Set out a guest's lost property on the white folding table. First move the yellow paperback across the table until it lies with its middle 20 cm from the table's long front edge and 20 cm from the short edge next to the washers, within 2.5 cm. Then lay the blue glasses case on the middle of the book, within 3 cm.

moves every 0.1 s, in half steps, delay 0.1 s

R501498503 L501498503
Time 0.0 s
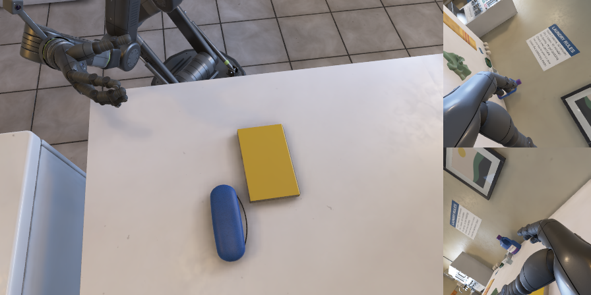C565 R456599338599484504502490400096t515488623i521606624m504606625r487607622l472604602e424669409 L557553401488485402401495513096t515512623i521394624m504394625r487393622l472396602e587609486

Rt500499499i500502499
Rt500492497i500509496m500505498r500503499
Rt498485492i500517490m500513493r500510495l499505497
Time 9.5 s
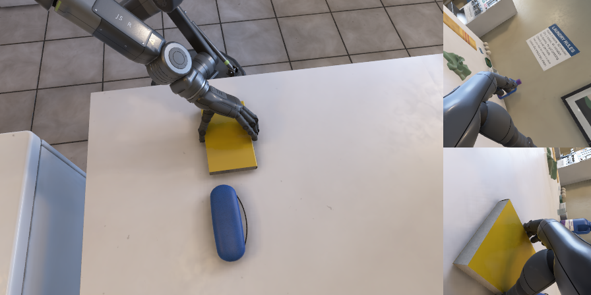C565 R501654329509586450599498514096t515486621i520614620m504609624r487607621l472603603e416561366 L557553401488485402401495513096t515512623i521394624m504394625r487393622l472396602e587609486

R423502484r501495502
R422502482r501497501
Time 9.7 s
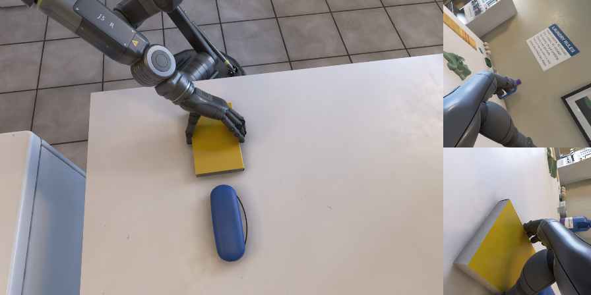C565 R494654327509586450599498514096t515486621i521613620m504609624r487607621l472603603e411561369 L557553401488485402401495513096t515512623i521394624m504394625r487393622l472396602e587609486

R421502479i500484505m499495501r501496501
R424502478
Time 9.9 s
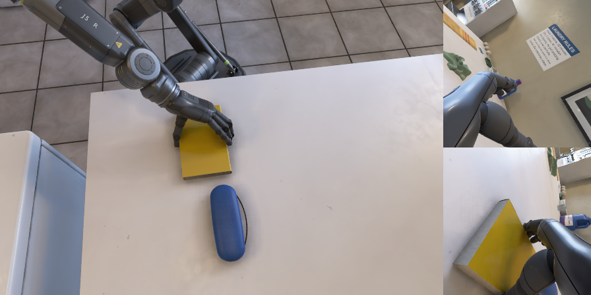C565 R486654325509586450599498514096t515485621i521613621m504609624r488607621l472603603e406561372 L557553401488485402401495513096t515512623i521394624m504394625r487393622l472396602e587609486

R432502480
R442502483
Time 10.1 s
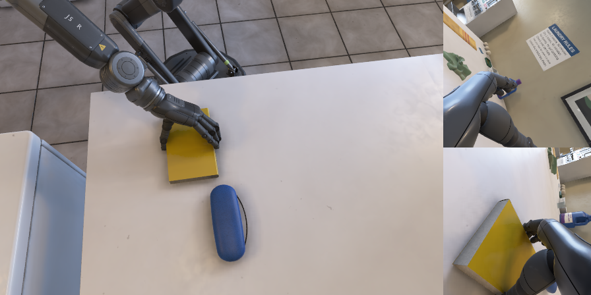C565 R479654323509586450599498514096t515485621i521612621m504609624r488607621l472603603e402561375 L557553401488485402401495513096t515512623i521394624m504394625r487393622l472396602e587609486

R459502489
R471502490
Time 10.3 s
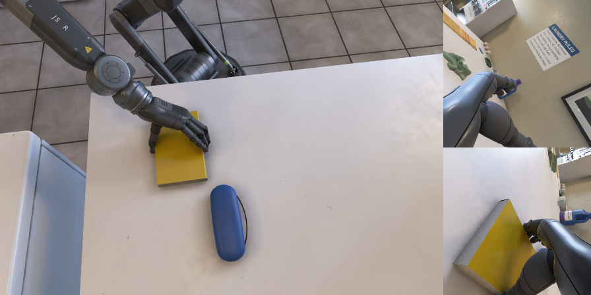C565 R474654321509586450599498514096t515485621i521612621m504609624r488607621l472603603e400561376 L557553401488485402401495513096t515512623i521394624m504394625r487393622l472396602e587609486

R485502495
R490502497
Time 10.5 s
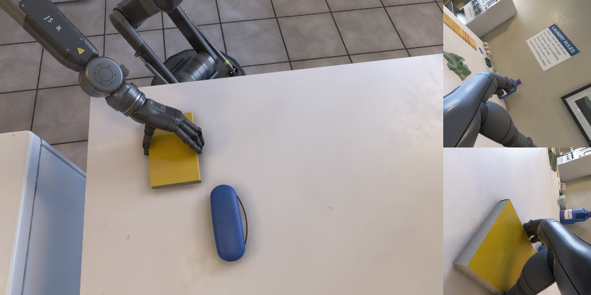C565 R472654321509586450599498514096t515485621i521612621m504609624r488607621l472603603e399561377 L557553401488485402401495513096t515512623i521394624m504394625r487393622l472396602e587609486

R496502500
hold
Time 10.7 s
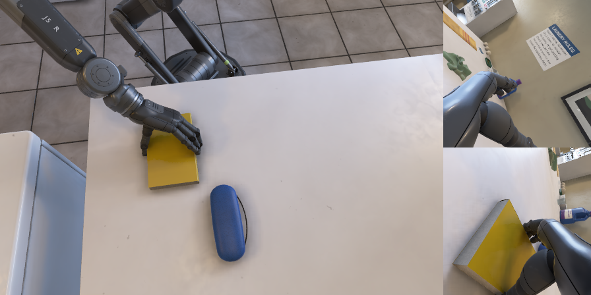C565 R471654320509586450599498514096t515485621i521612621m504609624r488607621l472603603e399561377 L557553401488485402401495513096t515512623i521394624m504394625r487393622l472396602e587609486

hold
R497500501t500504501i500493503m500498500r500498501
R498498499t501500500i500500501m500500501r500500501
R498484499t500499499i500501499m500501499r500501499l500501500
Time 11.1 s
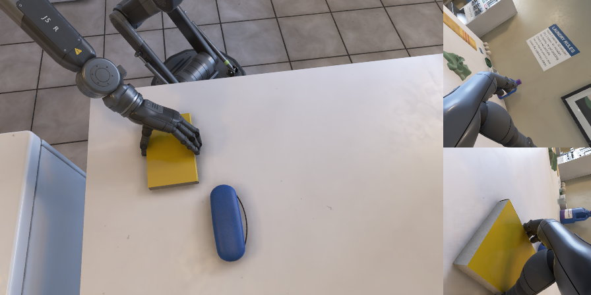C565 R471654320509586450599498514096t515485621i521615620m504609624r487608621l472603603e399561377 L557553401488485402401495513096t515512623i521394624m504394625r487393622l472396602e587609486

R501466498t500498499i500499500m500502499r500501499l500502499
R508432493t499498499i500499500m500502498r500503498l500503498
